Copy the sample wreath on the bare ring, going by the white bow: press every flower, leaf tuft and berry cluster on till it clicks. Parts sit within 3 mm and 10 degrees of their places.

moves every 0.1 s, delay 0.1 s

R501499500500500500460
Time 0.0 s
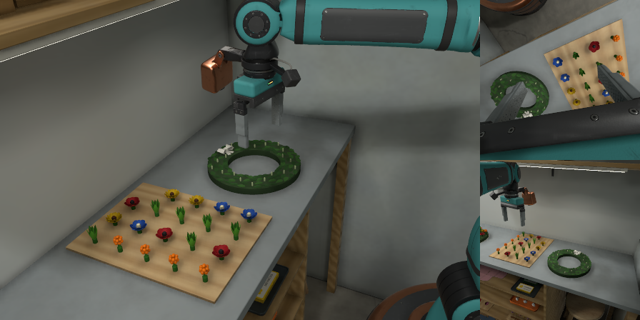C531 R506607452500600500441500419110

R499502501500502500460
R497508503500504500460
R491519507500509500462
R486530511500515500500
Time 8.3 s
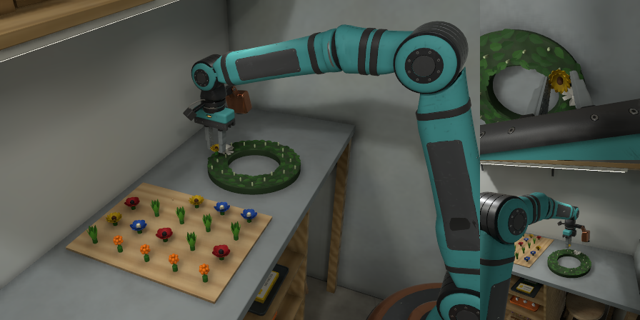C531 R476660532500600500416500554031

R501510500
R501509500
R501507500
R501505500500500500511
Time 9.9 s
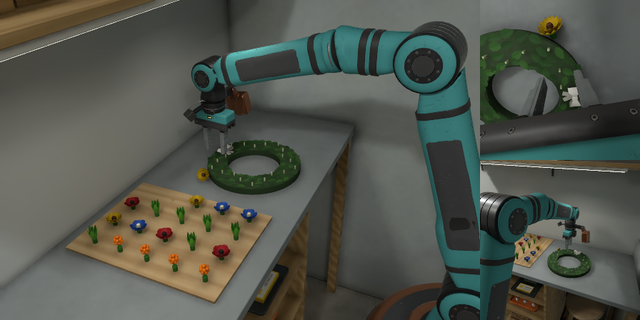C531 R476659532500600500416500554030

R501506499
R501509500
R501511500
R501511500
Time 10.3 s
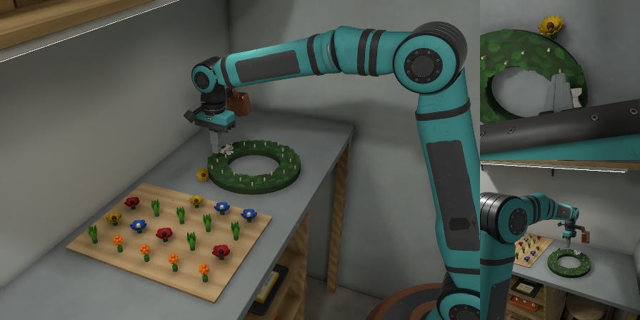C531 R476661532500600500416500554000

R501508499
hold
hold
hold
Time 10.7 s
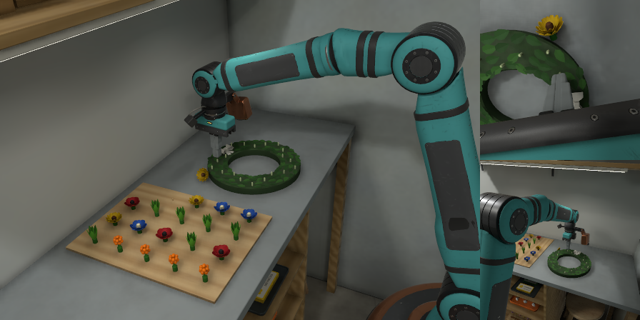C531 R476664532500600500416500554000

hold
R500494500500500500540
R500488500500501500540
R499480498500506500538
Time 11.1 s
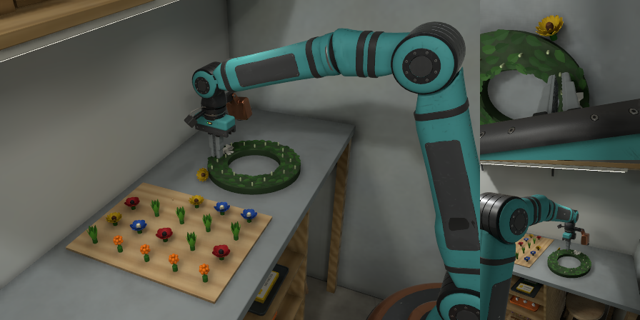C531 R476664532500600500416500554019

R497476494500511500500
R493478488500516500500
R488483483500520500500
R484491478500522500500
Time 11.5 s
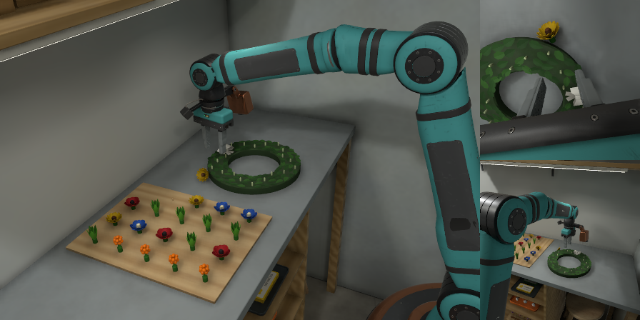C531 R474657529500600500424500566046

R483496476500522500500
R482501476500522500500
R483504476500522500500
R485506480500520500500
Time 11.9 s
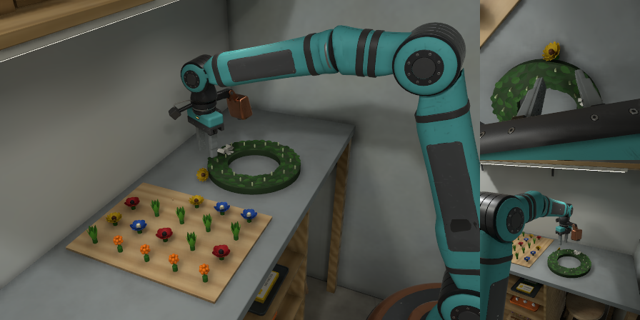C531 R469657522500600500442500582046

R488506483500516501500
R493504489499511501500
R497502494
hold
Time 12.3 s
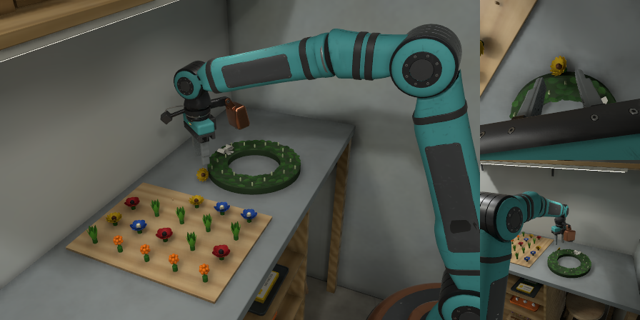C531 R466659518500600500454500589046

R500500499500500500500
hold
hold
R501504499
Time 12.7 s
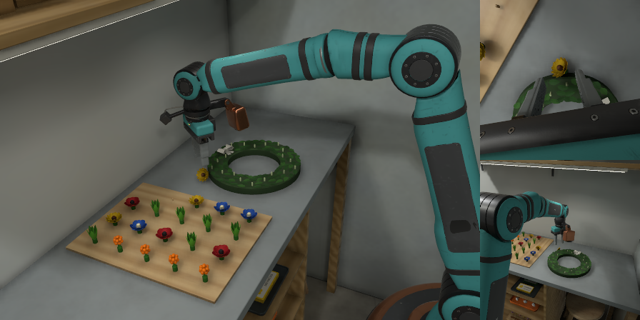C531 R466659517500600500455500589046

R501510499
R501520499
R500528499
R500531499
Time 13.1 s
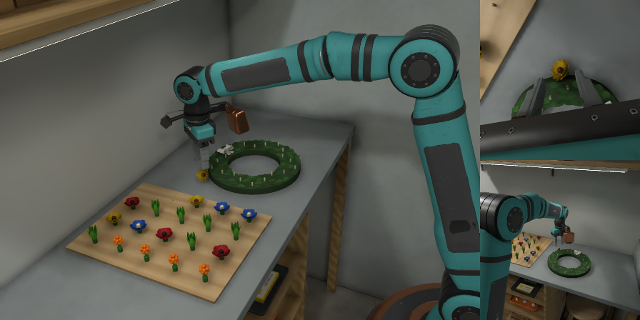C531 R466664517500600500455500589046

R500528499
R501522499
R501515499
hold
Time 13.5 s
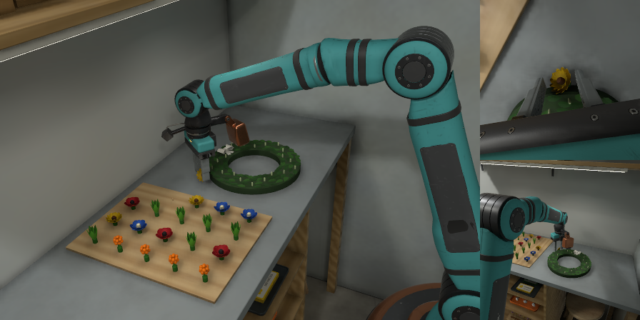C531 R465672517500600500455500589046

hold
hold
R501499500500500500482
hold
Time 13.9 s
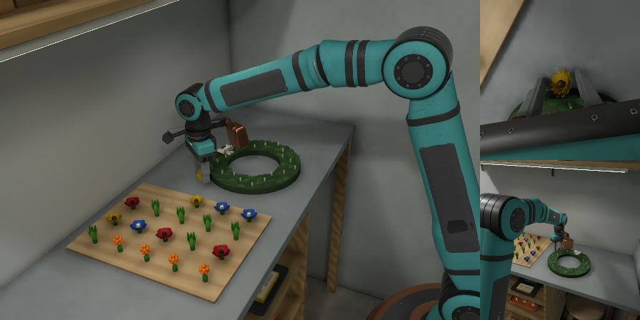C531 R465673517500600500455500589044

hold
hold
R501499500500500500497
hold
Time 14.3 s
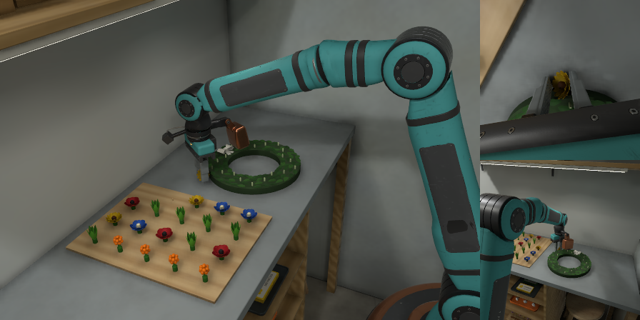C531 R465673517500600500455500589028

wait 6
R498498500
R494498500
R487497501
R480497501
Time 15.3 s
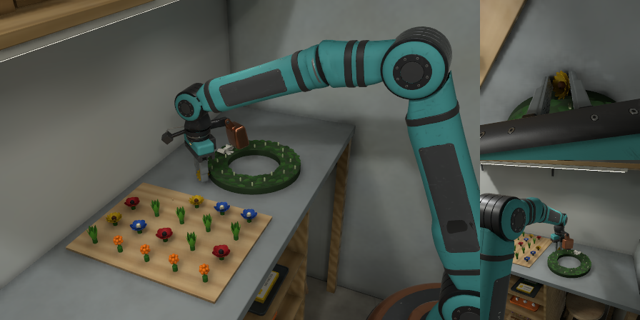C531 R464673517500600500455500589027

R477498502
R477500501
R482500501
R487499501
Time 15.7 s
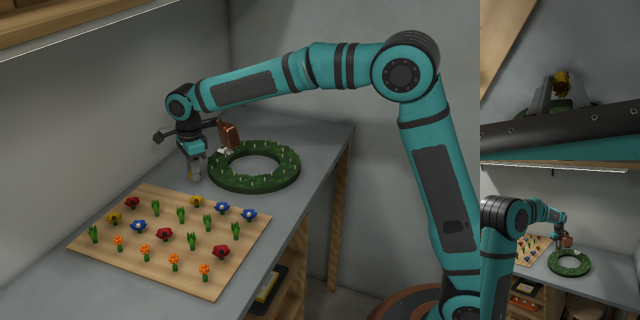C531 R457673517500600500455500589027

hold
R497499501500500501524
hold
hold
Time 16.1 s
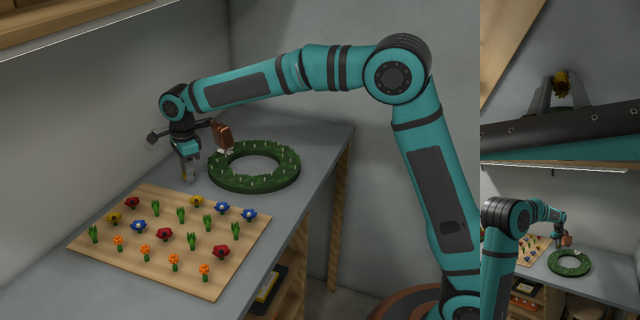C531 R455673517500600500455500589036

R501498500500500500500
hold
R501494500
R501490499
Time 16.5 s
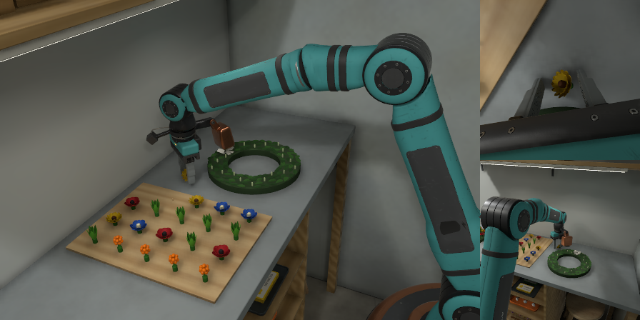C531 R455673517500600500455500589051

R501481499
R501474499500498499500
R502475500502493496500
R502480501504487493500
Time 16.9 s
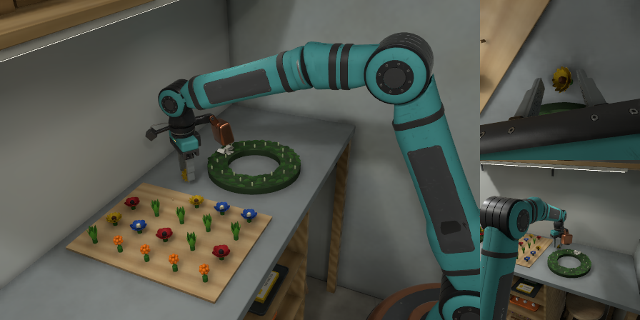C531 R455668517500600500454500589051

R503486502506483490500
R503489502506481489500
R503489502507480490500
R503489501508480490500
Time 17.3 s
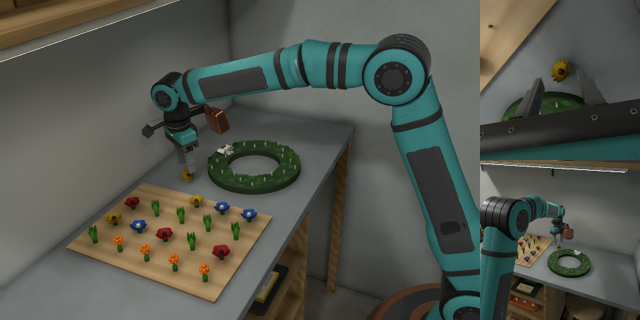C531 R455664517508600506442500581051

R503489501509479490500
R502489501510479491500
R502490501510479491500
R502490501510480492500
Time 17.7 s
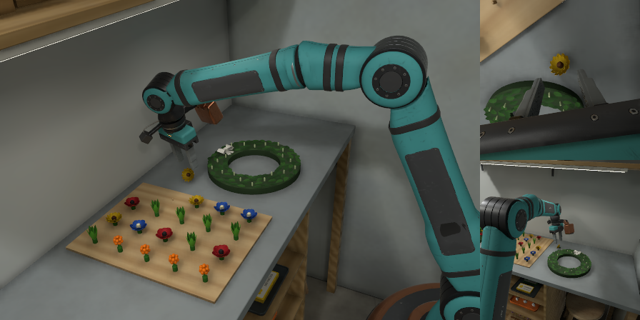C531 R456661518516597519423500564051

R501491499511480492500
R501492498511479493500
R501495499512479493500
R500499500512479494500
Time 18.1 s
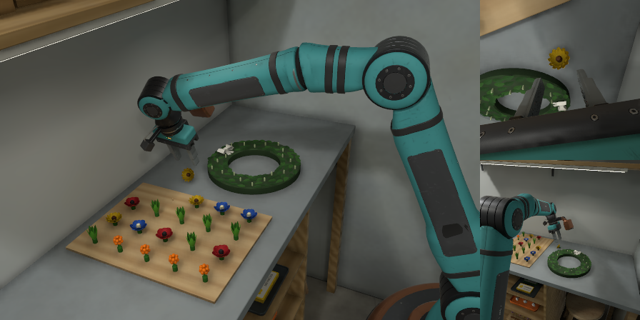C531 R456658518518592534411500546051

R499502501512480495500
R499504502511481496500
R500503501508486497500
hold
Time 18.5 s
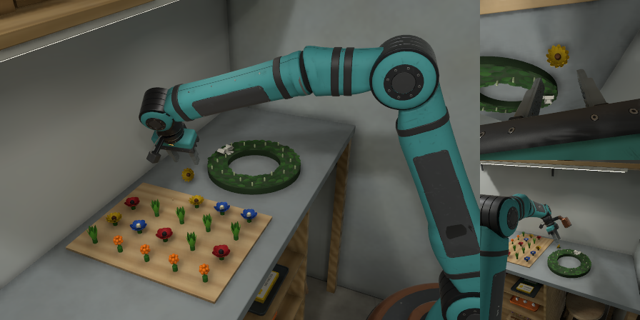C531 R455659518513586549403500526051

R501499501502497500500
hold
hold
hold
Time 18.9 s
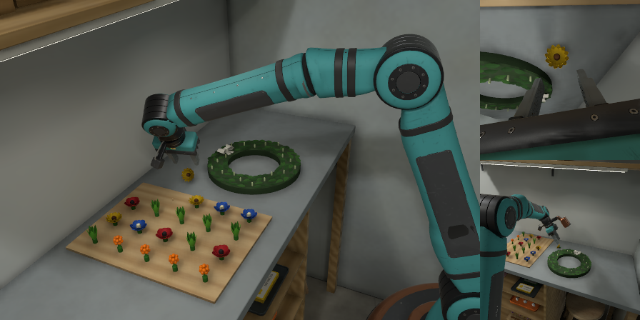C531 R455660518512585552402500521051

R502504500500505500500
R502510501500509500500
R502519501500513500500
R501525502500514500500
R501526501500511500500
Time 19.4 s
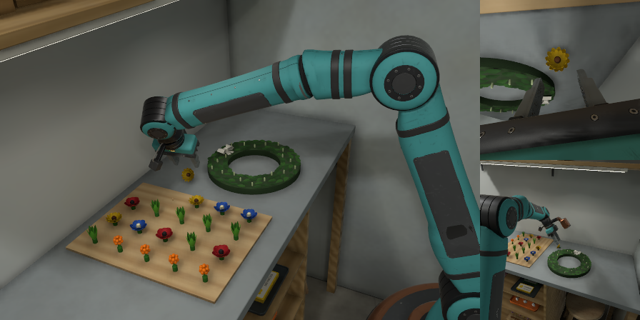C531 R455663518516585551405500530051

R501524501500507500500
R501518500
R502512500
R501507500
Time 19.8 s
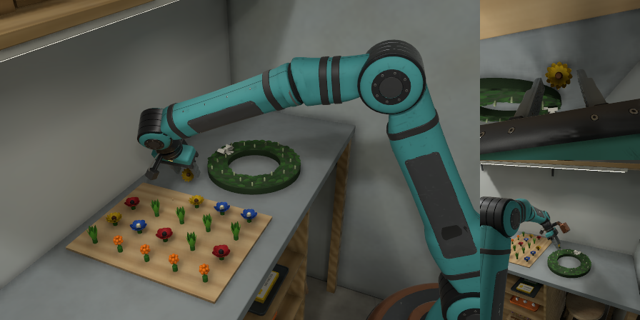C531 R455670518520585549407500537051

hold
hold
R501499500500500500477
hold
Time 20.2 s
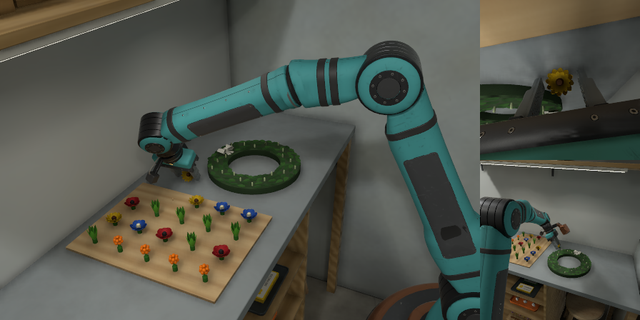C531 R455672518520585549407500538051

hold
hold
hold
hold
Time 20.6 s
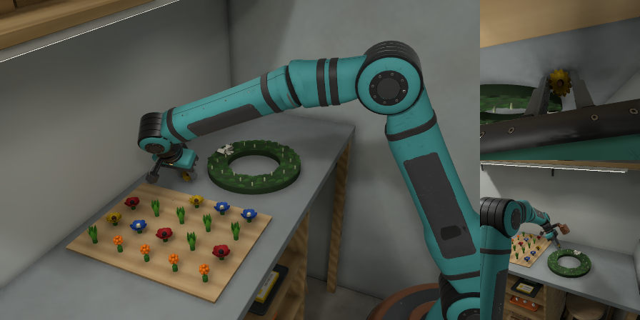C531 R455672518520585549407500538031

hold
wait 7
R502494500
R502488500
R501478500498500501500
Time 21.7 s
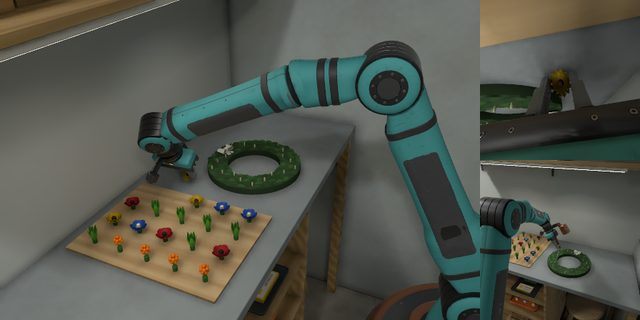C531 R455672518520585549407500538029

R501472500496500502500
R500471500490500505500
R500475501484500508500
R501480504479500510500
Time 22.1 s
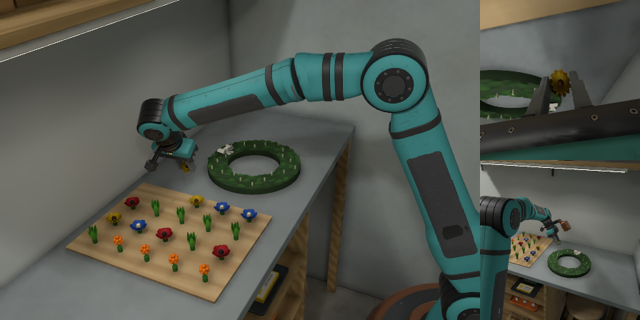C531 R455664518518588544407500538029

R501484507477500512500
R502488511476500512500
R502491513476500512500
R502494515476500512500
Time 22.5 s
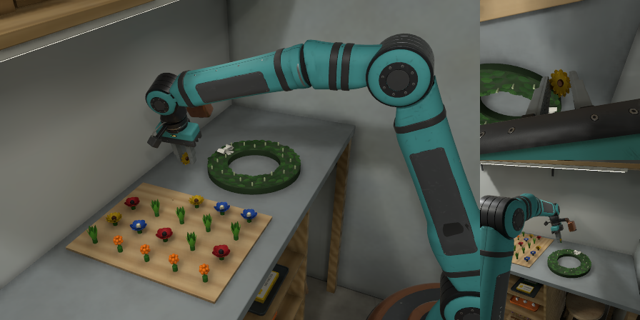C531 R455660520509597521407500538029

R503497515476500512500
R503498515476500512500
R503499515476500512500
R503502514476500512500
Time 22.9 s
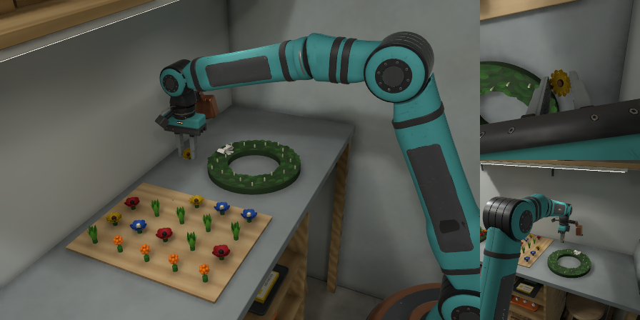C531 R456660526497600492407500538029

R502505512476500512500
R501508507477500511500
R500512502479500510500
R500516500485500507500
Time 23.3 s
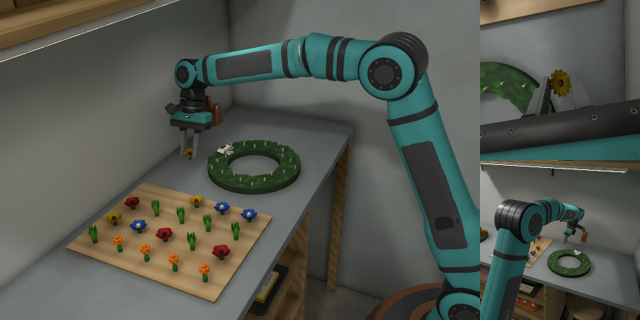C531 R456662528488595470407500538029

R500520499
R501521499
R501519499
R500513499
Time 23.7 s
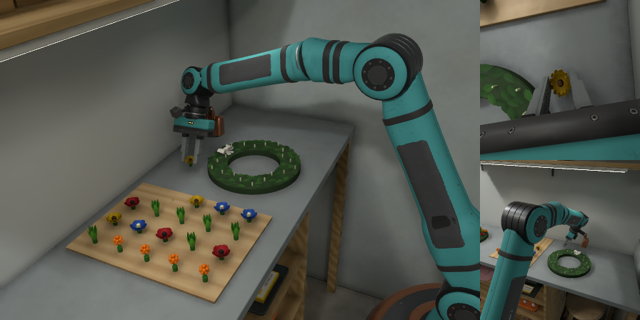C531 R456669528484590460407500538029

R500508499
R501504499
hold
hold
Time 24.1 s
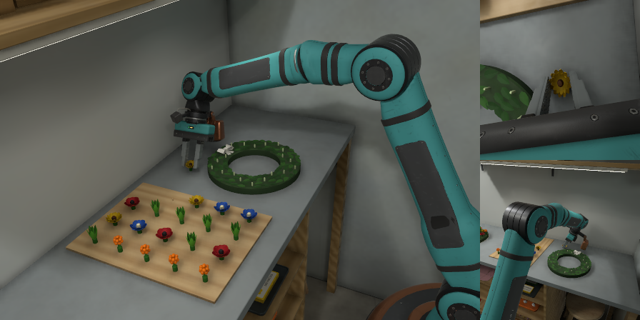C531 R456671528484590460407500538029

hold
R500499500500500500517
hold
hold
hold
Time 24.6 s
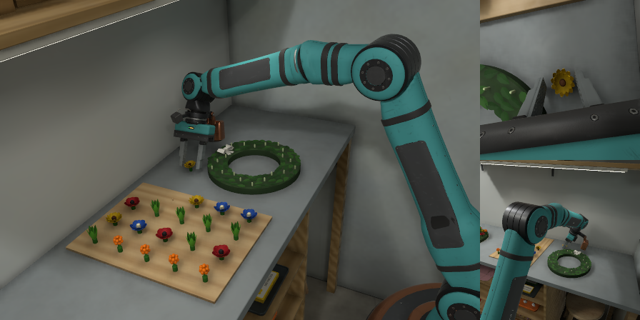C531 R455671528484590460407500538046

R501497499
R501493499
R501487499
R501475499
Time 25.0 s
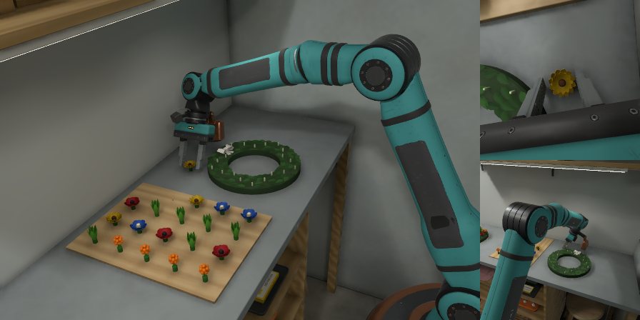C531 R455671528484590460407500538046

R501465500501500500500
R501463501506499498500
R502468502512499495500
R502475502516498492500
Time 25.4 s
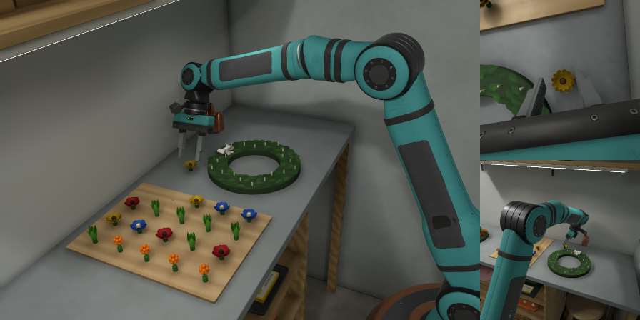C531 R456661528485591463407500537046

R502480503519498491500
R502489502520498491500
R501498500521498492500
R500506499519498492500
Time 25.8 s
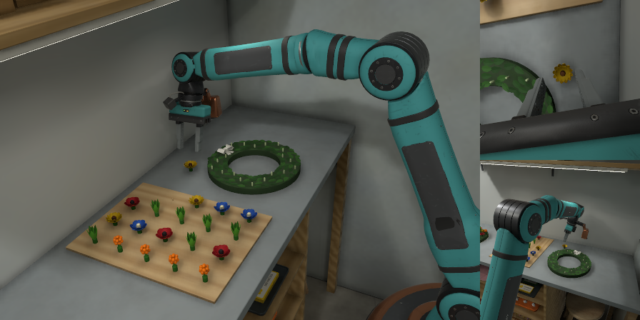C531 R456656529493598481407500536046

R500509498517498493500
R500508499512498495500
hold
hold
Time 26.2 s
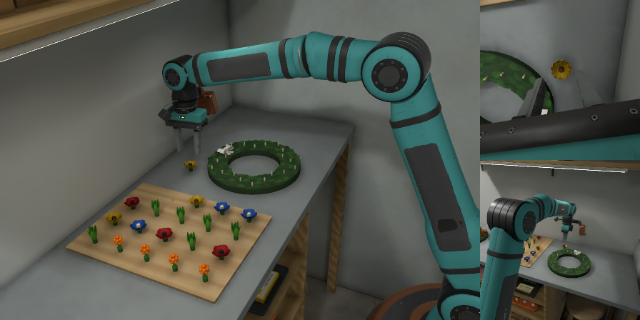C531 R456659529499600498406500534046

hold
hold
hold
R501506500
R501514501
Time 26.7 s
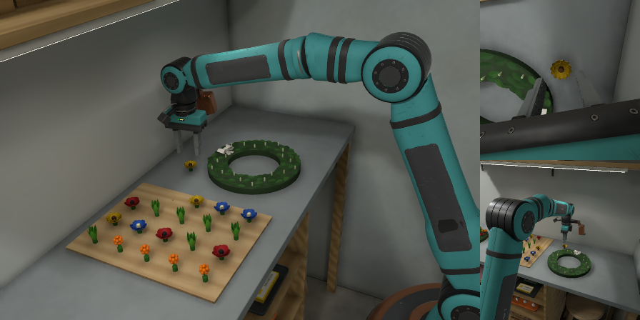C531 R456659529500600500406500533046

R501524502
R501530502
R501527502
R501521501
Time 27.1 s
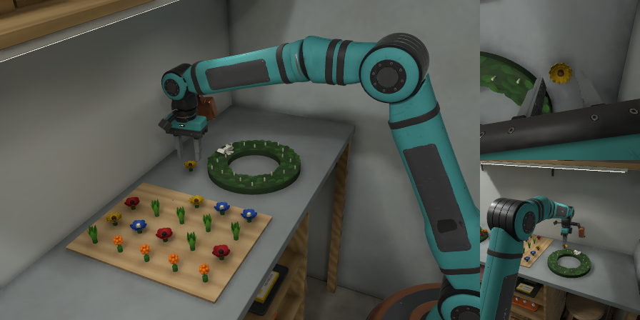C531 R456665529500600500406500533046

hold
R501505500
R501501500
R501500500500501500486
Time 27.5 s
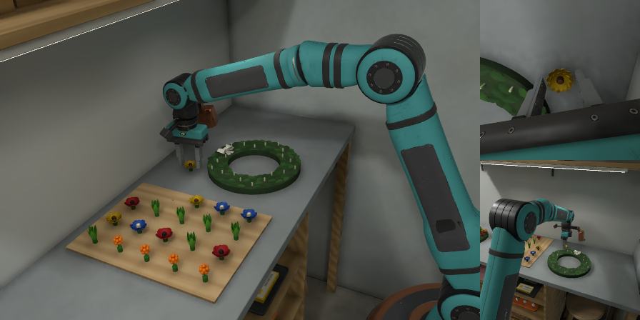C531 R456671530500600500406500533046

hold
hold
hold
R501498500500500500496
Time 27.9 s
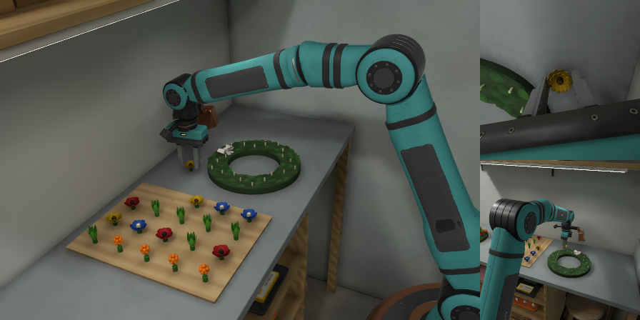C531 R456671530500600500406500534034

hold
hold
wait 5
R501495500
R501490500
